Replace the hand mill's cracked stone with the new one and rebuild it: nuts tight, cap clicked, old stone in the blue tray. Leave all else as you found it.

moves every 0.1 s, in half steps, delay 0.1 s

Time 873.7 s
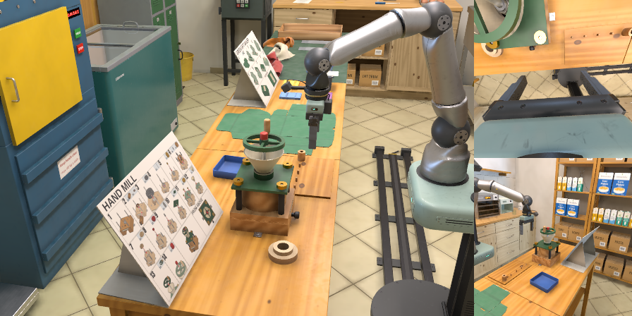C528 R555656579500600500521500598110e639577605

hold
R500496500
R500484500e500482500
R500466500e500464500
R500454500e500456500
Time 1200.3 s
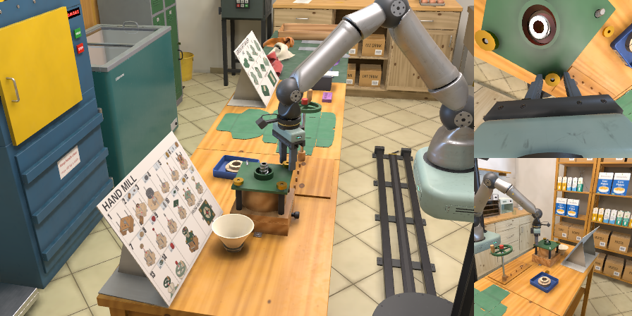C528 R536677577500600500447500585042e607569604

R500500500500382502500
R500502500500382502500
R500500500500388500500
R500500500500410500500e492518535
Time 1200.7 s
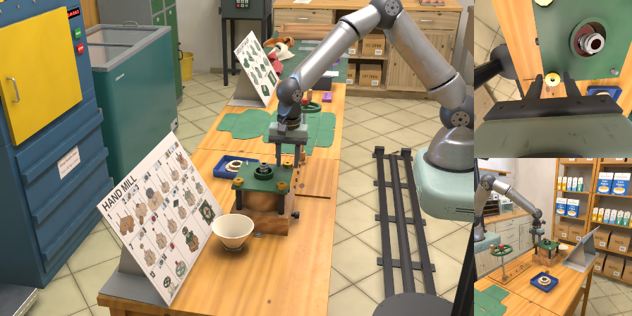C528 R536677577499600499401499511042e605572612

R500500500500436502460
R500500500500466500460
R500500498500488500472
hold
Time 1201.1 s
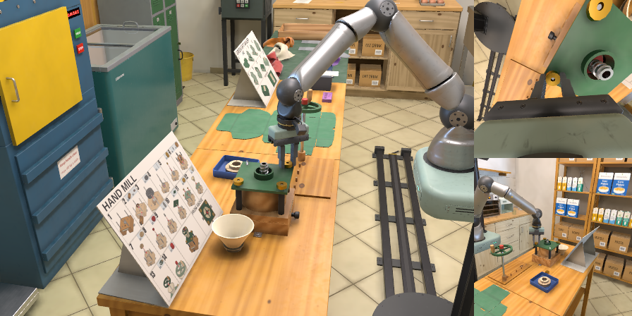C528 R536677577499600499408499461027e604575618

R500500500500510500500
R500500500500550500500
R500500500500590500500
R500500498500608500500
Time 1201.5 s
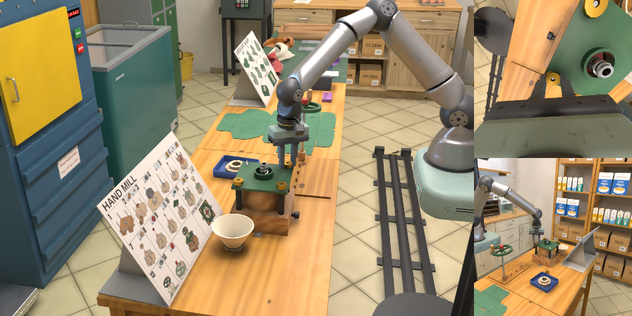C528 R536677577499600499403499475027e605574616

R500500498500612500500
R498500500500612498500
R498500500500612498500
R498500500500612500500
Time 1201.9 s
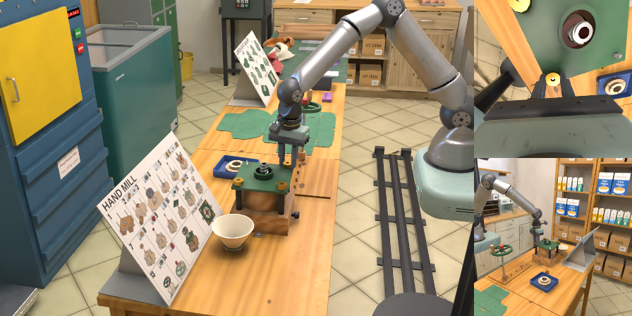C528 R536677577499600500417499555027e606570607

R498500500500612500500e503494472
R498500500500610500500
R496500500500610500500
R496500502498612500500
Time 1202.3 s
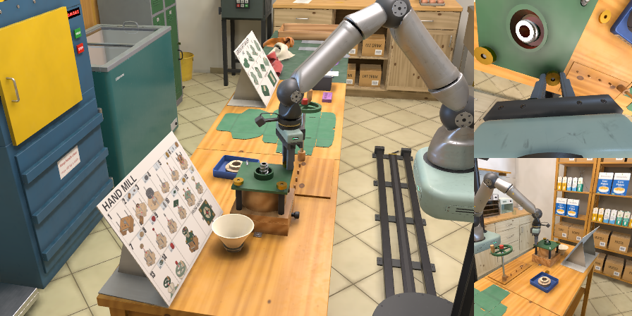C528 R536677577500600500487500599027e608568600

R496500502498612500500
R498500502500612500500
R498500502500612500500
R498500504500612500500
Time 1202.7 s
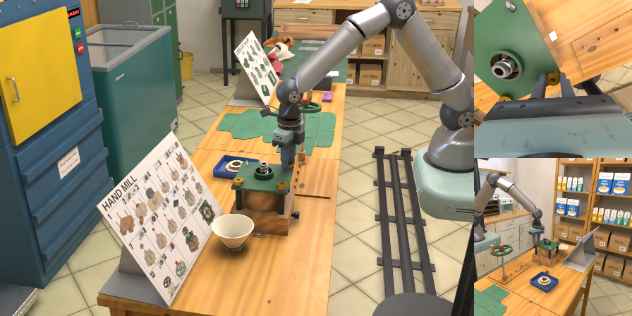C528 R536677576500600500566500575027e609567593

R498500504500612500500
R498500504500612500500
R500500504500612500500
R500500504500612500500
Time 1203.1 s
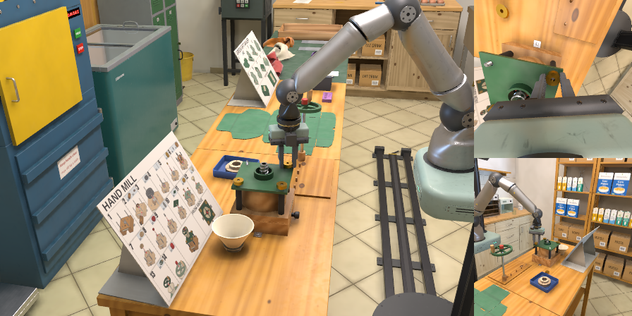C528 R536677576500600500600500499027e609567586

R500500504500612500500e502500478
R500500504500612500500
R502500504500606500500
R502500502500566500500
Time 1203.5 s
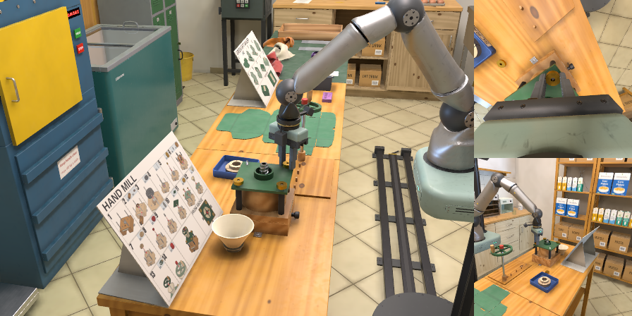C528 R536677576500600499565500424027e610567580

R502500502
R502500502500502500500
hold
R502500502500500500515
